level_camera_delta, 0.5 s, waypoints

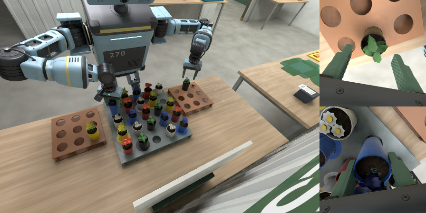R -193 611 510, 0 100 0, -99 0 14, 50. L 261 596 792, 1 100 0, -99 1 14, 65. Base. Camera 708, 8 76 65, 99 -10 0

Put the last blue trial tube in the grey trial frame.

R500547504500501499496 L500560501500500501494
